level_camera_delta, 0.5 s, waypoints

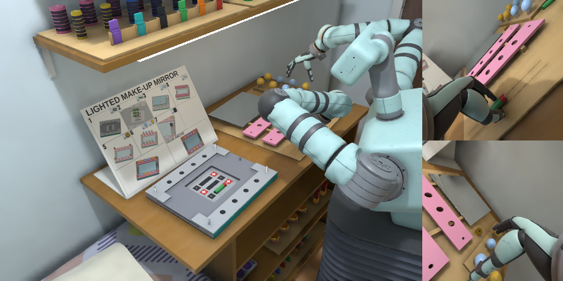R 333 620 1357, 0 100 0, -85 0 53, 81, tips 13 -10 103, 18 89 104, 3 90 105. L 307 734 1079, 0 100 0, 79 0 -62, 12, tips 13 -22 104, 13 -57 105, 5 -36 62. Base. Camera 754, -3 56 83, 100 5 0

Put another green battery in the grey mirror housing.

R499500500500499500500 L500501500500502500490t499494500i500507500m500500501
